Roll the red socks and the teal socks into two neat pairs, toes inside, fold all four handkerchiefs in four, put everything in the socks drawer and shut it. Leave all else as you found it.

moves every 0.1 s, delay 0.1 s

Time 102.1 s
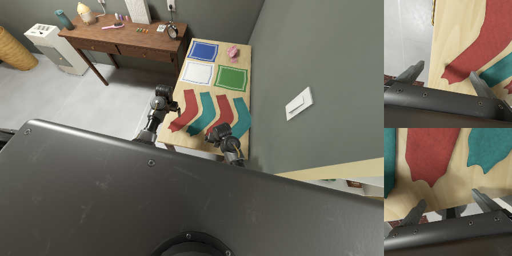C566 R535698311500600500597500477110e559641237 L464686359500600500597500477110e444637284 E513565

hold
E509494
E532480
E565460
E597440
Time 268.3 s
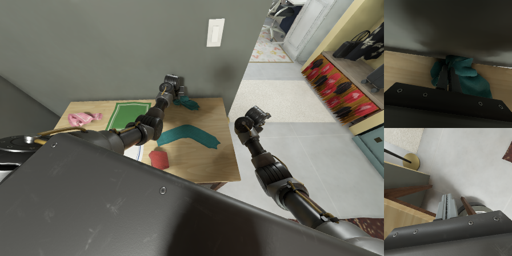C558 R584671348521596516558501419001e574624272 L474670420506593537600496496005e453618324 E520558

L522508473
L520508473
L510504483
L505503489
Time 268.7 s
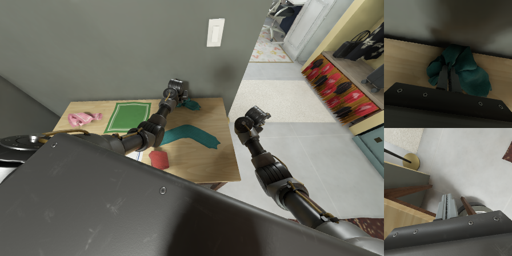C558 R584671348521596516558501419001e574624272 L481672411505593537600496496005e454624316 E520558

L504503490
L504502489
L504501488
L502500491
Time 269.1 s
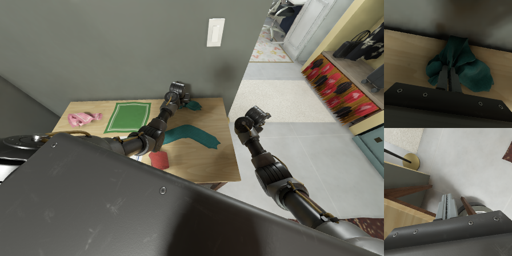C558 R584671347521596516558501419001e574624272 L483673407506592538600495497005e454627312 E520558

hold
hold
hold
hold
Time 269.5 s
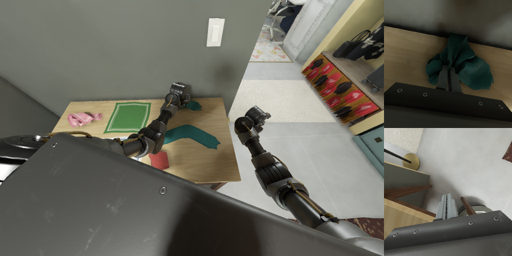C558 R584671347521596516558501419001e574624272 L483673406506592538600495497005e454627312 E520558

L518495499
L530491504
L509491510
L477494511
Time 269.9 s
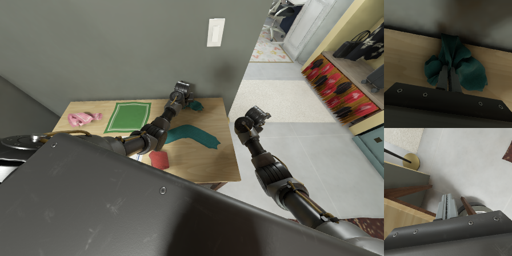C558 R584671347521596516558501419001e574624272 L489671409505593537600496497005e457623316 E520558

L458497501
L459500491
L490497499
L521490509
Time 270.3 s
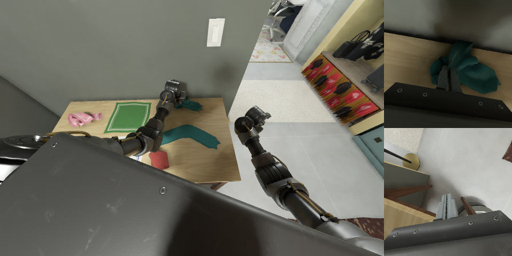C558 R585671347522596516558500419001e574624272 L478671409507592538600494496005e453626314 E520558

L523476505
L510471496
L501495497
L500524500
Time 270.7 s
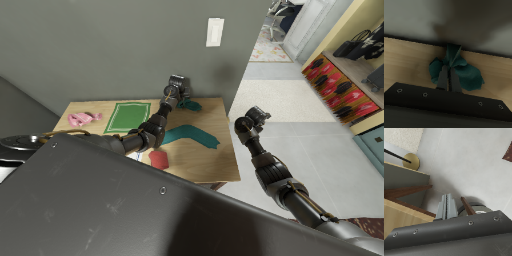C558 R584671347521596516558501419001e574624272 L483665410505593537600496497005e454623317 E520558

L501529489
L502520479
L507507494
L512497513
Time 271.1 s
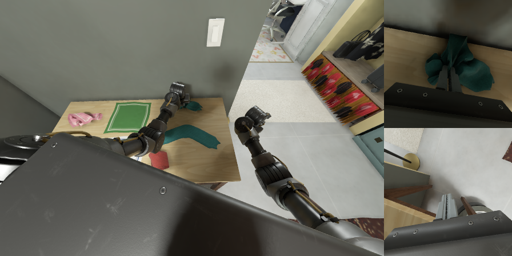C558 R584671348521596516558501419001e574624272 L484673407505592538600496497005e454626313 E520558

L520493507
L523493494
L501495498
L474496507
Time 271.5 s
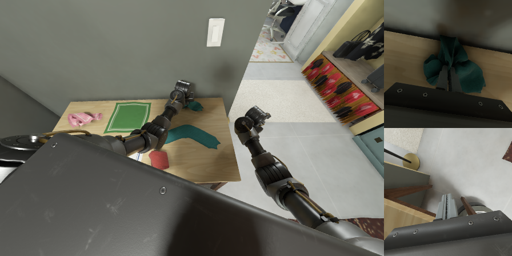C558 R584671347521596516558501419001e573624272 L489671409505593538600496497005e457623316 E520558

R499499499 L458498501
L460500492
L491497499
L520490509
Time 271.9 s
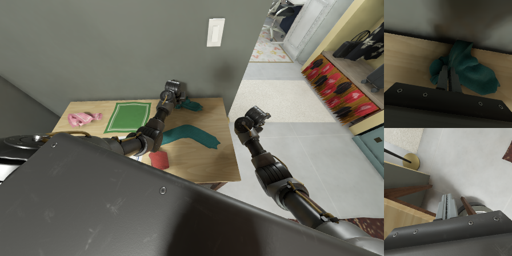C558 R584671347522596516558500419001e574624272 L478671409507592538600495496005e453626314 E520558

L523477505
L510472496
L501495497
L500523500
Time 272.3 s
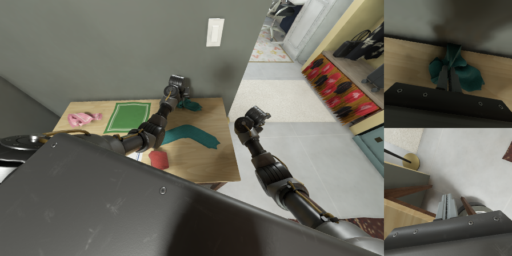C558 R584671347521596516558501419001e574624272 L483665410505593537600496497005e454623316 E520558

L501528489
L503521479
L507508494e497503497
L509498513e504488516
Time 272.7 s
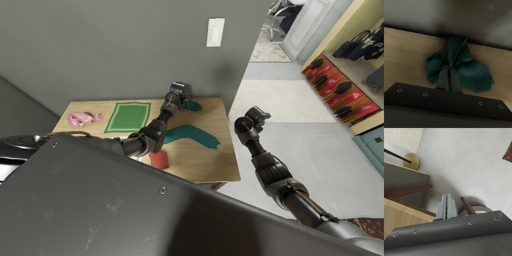C558 R584671347521596516558501419001e574624272 L484673407505592538600496497005e454626314 E520558

L504496510
L499499496
L495501487
L494502487
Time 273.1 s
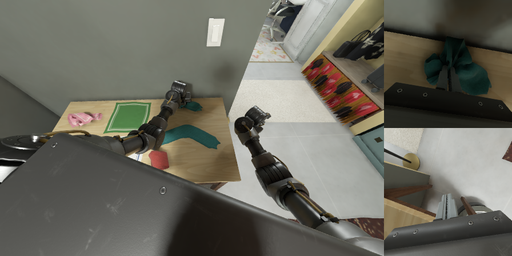C558 R584670347521596516558501419001e574624272 L484673407505593537600496496005e453625314 E520558

L496502491
hold
hold
hold
